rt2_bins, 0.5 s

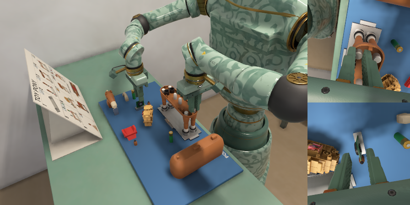R 484 -155 81, -1 0 -100, -1 -100 0, 25. L 377 75 133, 0 -1 -100, 100 -1 0, 12. Base. Camera 740 539 657, -32 -70 -64, -87 48 -8

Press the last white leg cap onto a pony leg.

0 129 128 99 128 126 126 197 128 128 131 128 128 128 255 128 128 128
